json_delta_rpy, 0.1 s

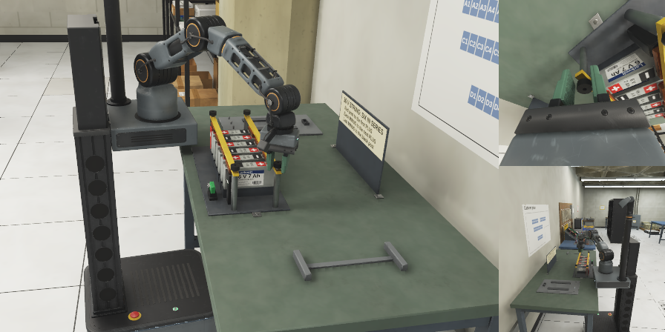R 308 -532 143, 0 1 -100, -83 56 1, 29. Base. Camera -167 -1730 739, 28 86 -42, 95 -30 4

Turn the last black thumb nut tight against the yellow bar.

{"arm": {"position": {"x": 4.5, "y": 9.0, "z": -0.2}, "grip": 0.29}}
